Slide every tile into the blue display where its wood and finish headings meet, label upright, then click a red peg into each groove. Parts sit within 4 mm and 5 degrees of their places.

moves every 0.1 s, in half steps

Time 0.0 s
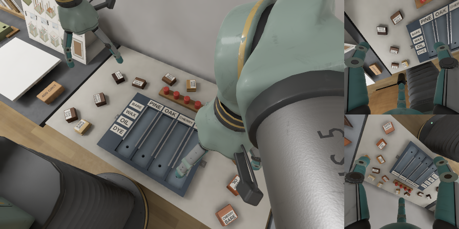C562 R519584277500600500409500541142t500418647i571541647m429541647e503513209 L441595357500600500591500459142t500582647i571459647m429459647e371548349

R496496499 L496498499
R497496497
R501496496
R510496490503502500500
R519494482506502500500
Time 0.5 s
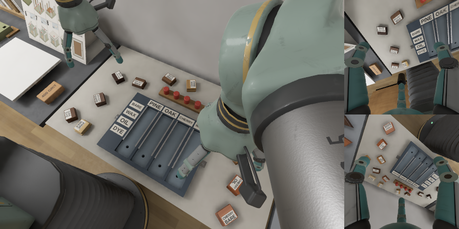C562 R520584277500600501409499541142t500418647i571541647m429541647e503513209 L441595357500600500591500459142t500582647i571459647m429459647e371548349

R529494475507502498500
R536494468508502500500
R543496460508504500500
R549498453510504501500
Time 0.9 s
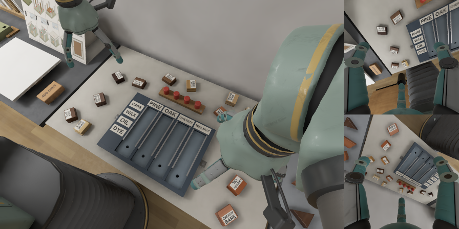C562 R527584271500600506410497543142t500418647i571541647m429541647e504516202 L441595357500600500591500459142t500582647i571459647m429459647e371548349

R555502447510504501500
R560508441513504501500
R562518437514504502500
R562528434514502502500e519562444
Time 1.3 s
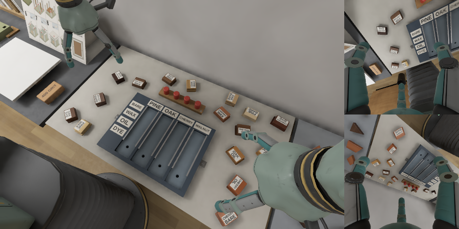C562 R538586261498599515411492545142t500418647i571541647m429541647e506523191 L441595357500600500591500459142t500582647i571459647m429459647e371548349

R560538433513500504500e522570447
R557548436513496504500e522578450
R553562440513494507500e524582460
R548574449512492508500e527590468
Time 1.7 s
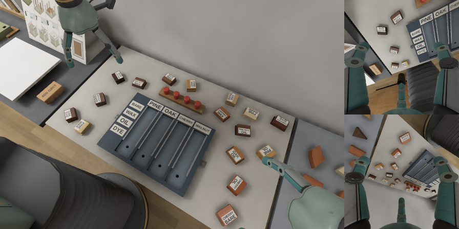C562 R548594252495597522410486542142t500418647i571541647m429541647e509537181 L441595357500600500591500459142t500582647i571459647m429459647e371548349

R541582459510488507500e529594478
R534590472510484507500e532598489
R528596485510480507500e533600500
R521598501507476507500e534596516
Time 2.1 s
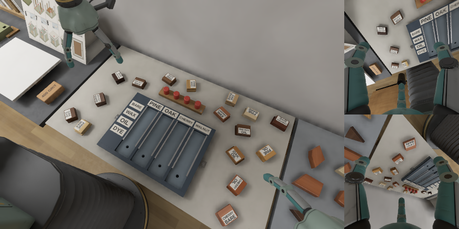C562 R555610246488595528408479533142t500418647i571541647m429541647e514553177 L441595357500600500591500459142t500582647i571459647m429459647e371548349

R516598515507472504500e536594529
R509594531506470503500e537590540
R504588542504466501500e537582551
R502578554503462500500e536570564
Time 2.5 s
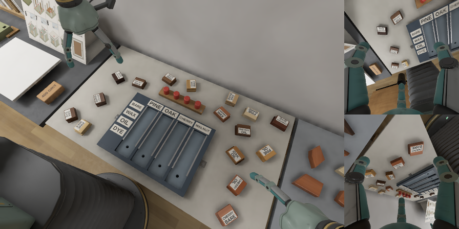C562 R558629252479593529404475512142t500418647i571541647m429541647e519568183 L441595357500600500591500459142t500582647i571459647m429459647e371548349

R501566561501460496500
R501554566501460493500
R501542569498458490500e528536584 Le506502497
R504528569497458489500e525524587
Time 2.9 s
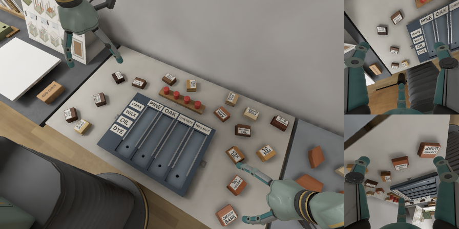C562 R558638262476594525403477491142t500418647i571541647m429541647e524578195 L441595357500600500591500459142t500582647i571459647m429459647e371548349

R509512572495456485500e526506593
R512500575495456482500e523496595 L497496497
R515490563494462480500e516486586 Le508500497
R514484555492466482500e512482580
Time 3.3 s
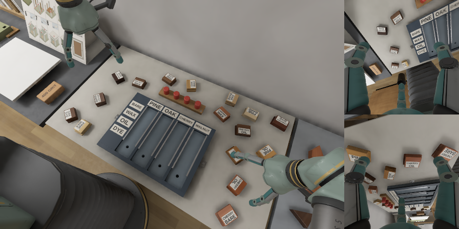C562 R561640274479597516407485467142t500418647i571541647m429541647e528578209 L441595357500600500591500459142t500582647i571459647m429459647e371548349

R517478549492470482500e508476576 Le506500497
R518472542491472483500e502472571
R521468536491476480500e501466564
R521462530490478482500
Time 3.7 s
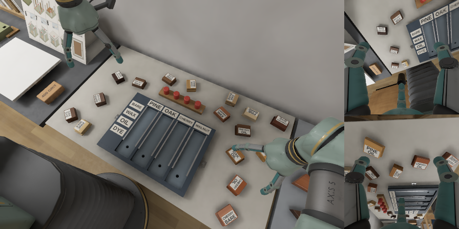C562 R565636282489599507414494450142t500418647i571541647m429541647e529573220 L441595357500600500591500459142t500582647i571459647m429459647e371547349

R518462525491482483500
R516464518492484485500e499474545
R515466514495488487500e497474535
R513470509495490490500
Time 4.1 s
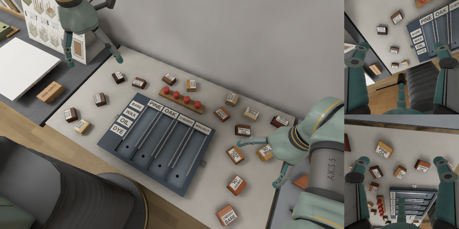C562 R569630286497600502418499442142t500418647i571541647m429541647e529567227 L441595357500600500591500459142t500582647i571459647m429459647e371547349

R507476507496494493500
R503484503497496494500
hold
hold
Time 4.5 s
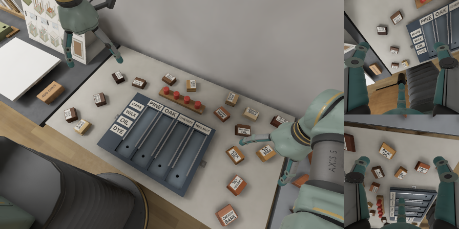C562 R570628287500600500420500440142t500418647i571541647m429541647e528565229 L441595357500600500591500459142t500582647i571459647m429459647e371547349

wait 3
R493494499
R491492497
hold
hold
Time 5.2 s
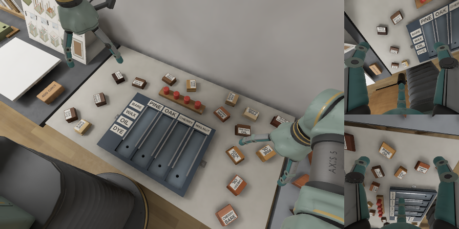C562 R570627286500600500420500440142t500418647i571541647m429541647e528565228 L441595357500600500591500459142t500582647i571459647m429459647e371547349

hold
hold
R479502513t500508500i493496500m507496500
R457510528t500512500i490494500m510494500
R430520552t500511500i490494500m510494500
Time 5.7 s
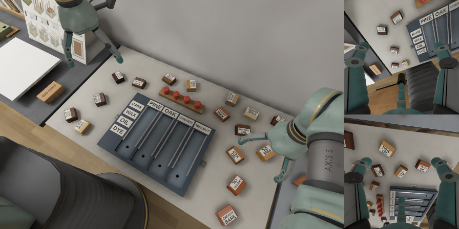C562 R568628288500600500420500440138t500423647i567539647m433539647e528565229 L441595357500600500591500459142t500582647i571459647m429459647e371547349

R412530565t500509499i491495499m509495499
R399542573t500506500i491495500m509495500
R400550571t500505500i490495500m509495500
R420552556t500505500i490494500m510494500
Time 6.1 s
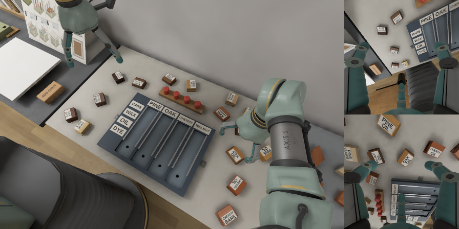C562 R551635301500600500420500440110t500435647i553531647m446531647e528568234 L441595357500600500591500459142t500582647i571459647m429459647e371547349

R443548540t500507500i490494500m510494500
R468530519t500508500i490494500m510494500
Rt500508500i490494500m510494500
Rt500508500i491495500m509495500
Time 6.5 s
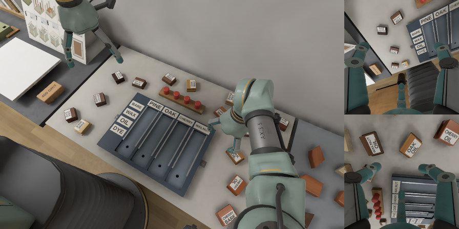C562 R544642306500600500420500441086t500444647i542524647m458524647e528571238 L441595357500600500591500459142t500582647i571459647m429459647e371547349

R496496499t500508500i496498500m504498500
Rt500509500i497498500m503498500
Rt500510500
Rt500506499i489494498m511494498 B499495505
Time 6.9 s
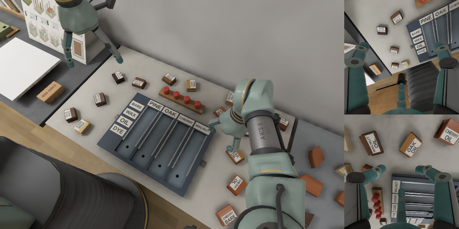C562 R544642306500600500420500440071t500454647i537521647m463521647e528571238 L441595357500600500591500459142t500582647i571459647m429459647e371547349

Rt500502500i499500500m501500500 B498486514
Rt500502500 B497474524
B496463533
B494454541
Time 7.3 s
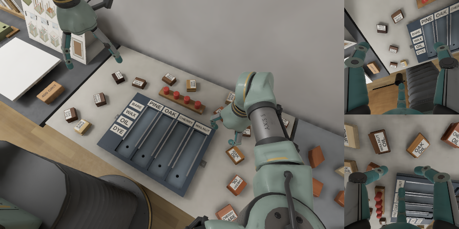C562 R547642311500600500424500436066t500458647i535520647m465520647e536571242 L440595356500600500593499464142t500582647i571459647m429459647e372547343

B494448548
Ri501500500 B494445552
B494444553
B494445552
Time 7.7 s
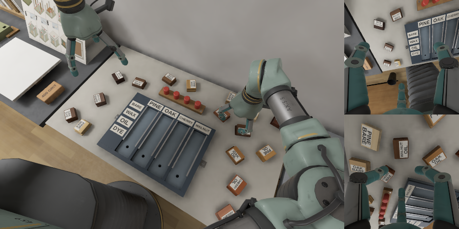C562 R555642321500600500432500426066t500459647i536521647m464521647e553571253 L443595351500600500597500477142t500582647i571459647m429459647e377547329

B495448548
R496496499 B495454542
B495462535
B496472526
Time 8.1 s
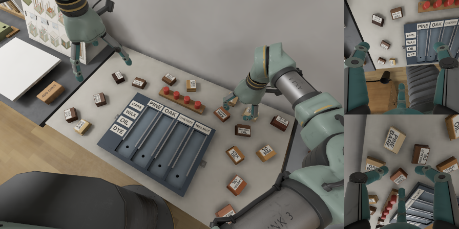C562 R560643334500600500444500417067t500459647i536521647m464521647e567571264 L446595348500600500600500491142t500582647i571459647m429459647e382548318

B498484515
hold
hold
hold
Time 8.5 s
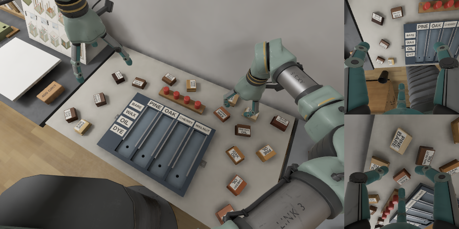C562 R561642336500600500446500416067t500459647i536521647m464521647e569571267 L446595347500600500600500493142t500582647i571459647m429459647e383548316

hold
hold
hold
hold
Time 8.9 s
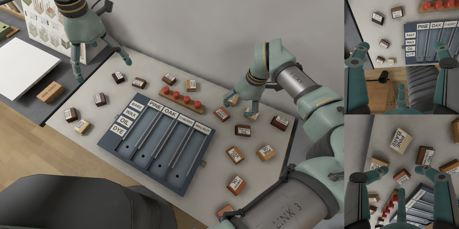C562 R561642336500600500446500416067t500459647i536521647m464521647e569571267 L446595347500600500600500493142t500582647i571459647m429459647e384547316

hold
hold
R518500498 L478508491500496500500t500493500i494503500m506503500
R544504497 L460520484500492500500t500488500i489506500m511506500
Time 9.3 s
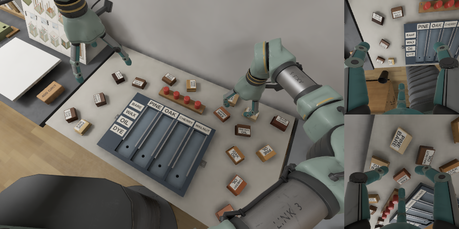C562 R561642337500600500446500416067t500459647i536521647m464521647e569571267 L445595347500600500600500494142t500581647i570460647m430460647e383548316

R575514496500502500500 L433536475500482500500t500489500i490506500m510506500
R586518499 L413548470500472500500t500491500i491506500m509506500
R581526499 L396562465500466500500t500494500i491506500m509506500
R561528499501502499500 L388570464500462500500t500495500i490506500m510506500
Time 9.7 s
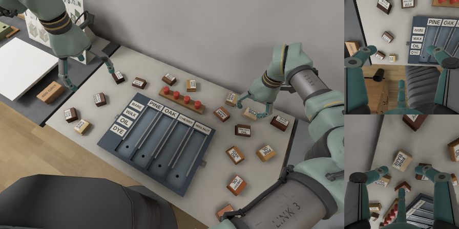C562 R575646337499600500445499416067t500459647i536521647m464521647e569573267 L432603343500600500600500508116t500567647i557468647m443468647e367554316

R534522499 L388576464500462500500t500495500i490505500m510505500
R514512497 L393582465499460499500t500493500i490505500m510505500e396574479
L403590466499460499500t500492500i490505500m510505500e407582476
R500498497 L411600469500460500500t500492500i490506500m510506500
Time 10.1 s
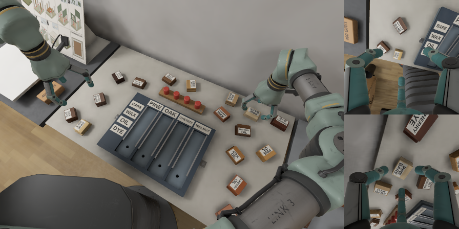C562 R580649337500600500445500417067t500459647i536521647m464521647e569576268 L413618337501600500595499532093t500559647i545474647m455474647e347566313

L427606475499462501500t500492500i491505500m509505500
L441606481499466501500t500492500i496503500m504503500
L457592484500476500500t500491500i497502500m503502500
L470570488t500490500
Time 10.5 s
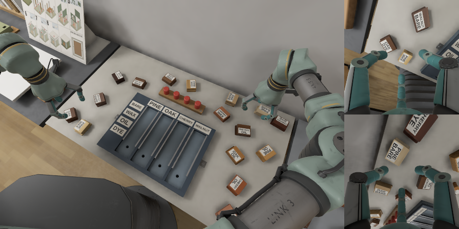C562 R580649337500600500445500417067t500459647i536521647m464521647e569575268 L402637334500600500586500551075t500549647i538478647m462478647e336580308

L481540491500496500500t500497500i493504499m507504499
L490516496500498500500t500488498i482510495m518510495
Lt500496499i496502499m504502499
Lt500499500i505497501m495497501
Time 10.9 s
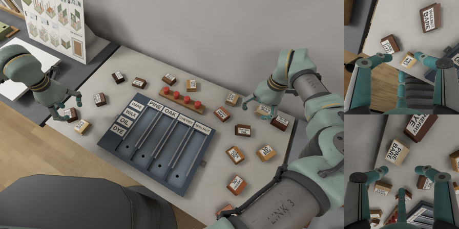C562 R580649337500600500445500417067t500459647i536521647m464521647e569575268 L400642333500600500585500553053t500540646i527484645m473484645e334583306

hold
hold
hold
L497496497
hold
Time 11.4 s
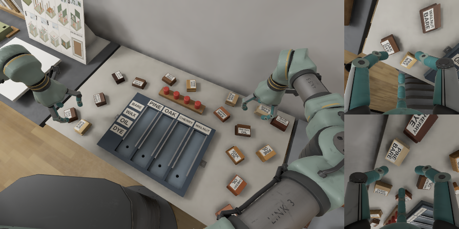C562 R580649337500600500445500417067t500459647i536521647m464521647e569575268 L400642333500600500585500553067t500542647i536479647m464479647e334583306

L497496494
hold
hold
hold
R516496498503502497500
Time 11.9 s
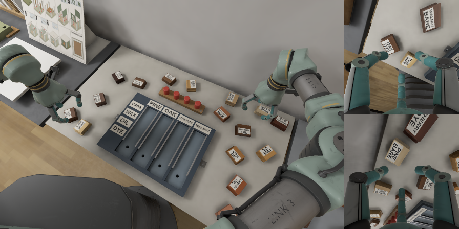C562 R580649337500600500445500417067t500459647i536521647m464521647e569575268 L400642333500600500585500553067t500542647i536479647m464479647e334583306

R535496497508506494500
R551496498511508494500 L499498499
R551496498511508494500
R537496499
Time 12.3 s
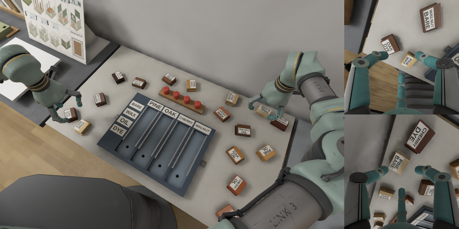C562 R588649337503600505442506419067t500459647i536521647m464521647e570576266 L400642333500600500585500553067t500542647i536479647m464479647e334583306

R520496499
hold
hold
hold
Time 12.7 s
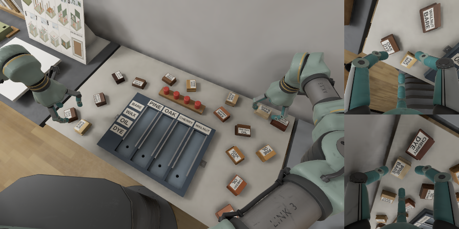C562 R590649337504600507441508420067t500459647i536521647m464521647e570576266 L400642333500600500585500553067t500542647i536479647m464479647e334583306

hold
hold
R498512496
R498530496
R497542497
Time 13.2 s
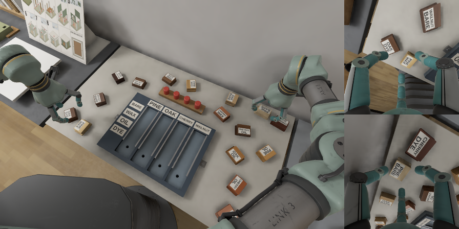C562 R591653337504600506441508420067t500459647i536521647m464521647e570578266 L400642333500600500585500553067t500542647i536479647m464479647e334583306

R497542497
R497532497
R497522497
R494510492
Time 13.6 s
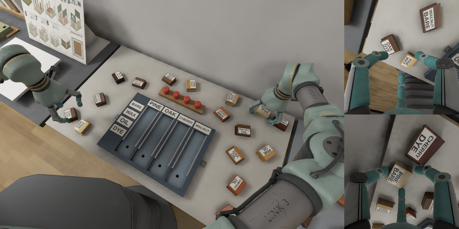C562 R591659337504600506441508420067t500459647i536521647m464521647e569581267 L400642333500600500585500553067t500542647i536479647m464479647e334583306

R490500488
R487496482
R485494481
R485496481
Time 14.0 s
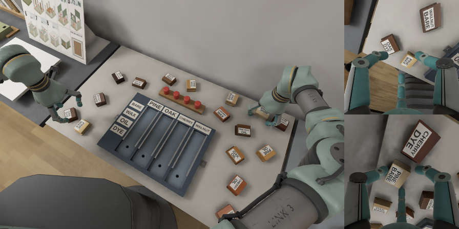C562 R589659335504600507441508420067t500459647i536521647m464521647e571581264 L400642333500600500585500553067t500542647i536479647m464479647e334583306

R487496482
hold
hold
hold
hold
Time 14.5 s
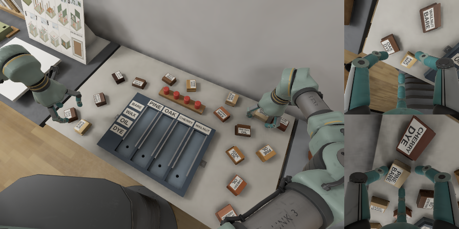C562 R588659333504600507441508420067t500459647i536521647m464521647e572580262 L400642333500600500585500553067t500542647i536479647m464479647e334583306

R503496503499498501500
R506494508494498503500
R509494514492498506500
R508492515492498506500
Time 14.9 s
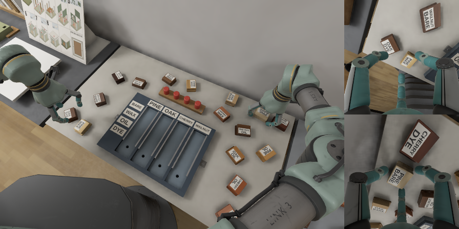C562 R589659335502600503442504419067t500459647i536521647m464521647e570581266 L400642333500600500585500553067t500542647i536479647m464479647e334583306

R507492512493498504500
R504492507
hold
hold
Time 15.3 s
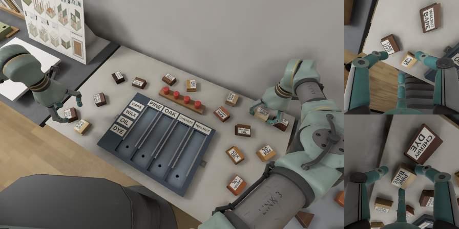C562 R590658337500600501442501418067t500459647i536521647m464521647e567581271 L400642333500600500585500553067t500542647i536479647m464479647e334583306

R497496497500500500500
hold
hold
Rt500504500i496498500m504498500
Rt500512500i489494500m511494500
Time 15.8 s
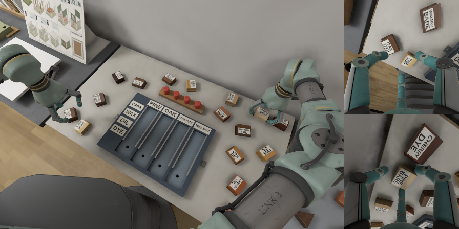C562 R590658337500600501442501418065t500459647i535520647m465521647e566582271 L400642333500600500585500553067t500542647i536479647m464479647e334583306

Rt500512500m511494500
Rt500512500m507495500
R497496497t500509500i497499499m503499499
Rt500501499i493497498m507497498
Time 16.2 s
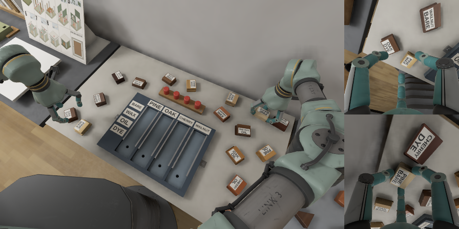C562 R590658336500600501442501418048t500474647i531516648m469516648e566582271 L400642333500600500585500553067t500542647i536479647m464479647e334583306

Rt500502498i488495496m513495496
Rt500506496i482491493m518491493
R497492497i483493494m517493494
R493472496
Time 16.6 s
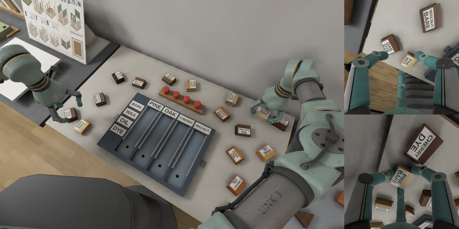C562 R590658337500600501442500418046t500474645i531514647m470514647e566582271 L400642333500600500585500553067t500542647i536479647m464479647e334583306

R487448493500498500500i483495495
R466432487499484499500
R441430481499466499500
R417446474499446499500
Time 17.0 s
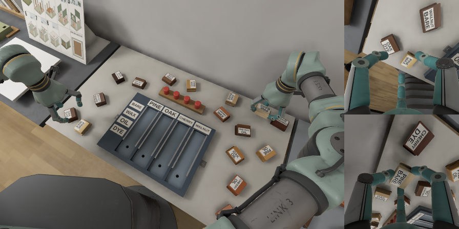C562 R585649335500600500449500414046t500474645i530515647m470514647e569576267 L400642333500600500585500553067t500542647i536479647m464479647e334583306

R401468471499432499500
R386486467497420500500
R374494464497412500500
R363496459497404500500
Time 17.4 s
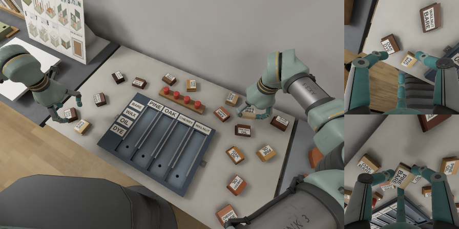C562 R567645330501600500493500400046t500474645i530515647m470514647e572572261 L400642333500600500585500553067t500542647i536479647m464479647e334583306

R356496458497398500500e497484503
R350496455497396500500
R350496455497394500500
R350496455494394500500
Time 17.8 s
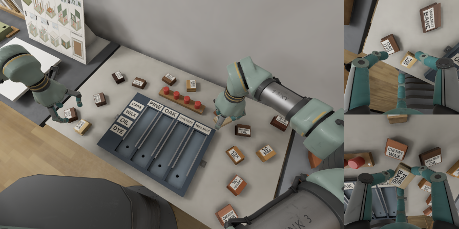C562 R541645323503600500553498415046t500474645i530515647m470514647e572570262 L400642333500600500585500553067t500542647i536479647m464479647e334583306

R351496457494394500500
R350496458494396500500
R351498457496396502500
R350498455494396503500
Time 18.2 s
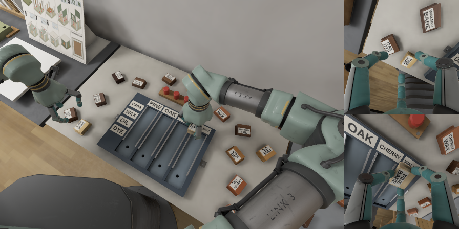C562 R515645316504600499593496464046t500474645i530515647m470514647e565567273 L400642333500600500585500553067t500542647i536479647m464479647e334583306

R351498457493396502500e420480595
R351496457493394502500
R351496457493394502500
R350496455493394502500
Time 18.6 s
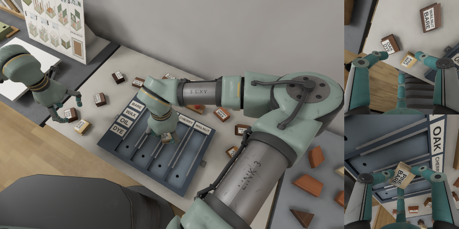C562 R489645308505600498596496528046t500474645i530515647m470514647e550564290 L400642333500600500585500553067t500542647i536479647m464479647e334583306

R351498457493396502500
R356500458493402502500
R366504459494412503500
R390514465494438503500
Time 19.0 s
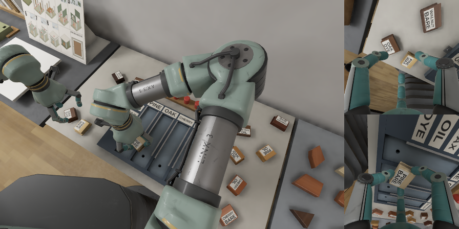C562 R464645301506600497562499578046t500474645i530515647m470514647e525562305 L400642333500600500585500553067t500542647i536479647m464479647e334583306

R421520473497464503500
R457520484
hold
hold
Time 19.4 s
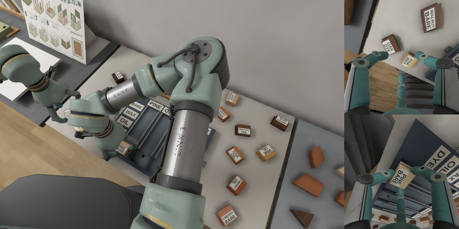C562 R453649298506600496549500587046t500474645i530515647m470514647e514564309 L399642333500600500585500553067t500542647i536479647m464479647e334583306

hold
hold
R501498499
hold
Ri482496495m517495495
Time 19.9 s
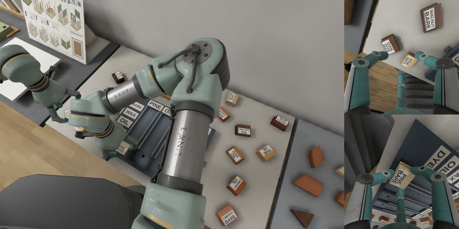C562 R453649298506600496549500587046t500474645i530515647m470514647e514565309 L399642333500600500585500553067t500542647i536479647m464479647e334583306

hold
R503500497
R506500497
hold
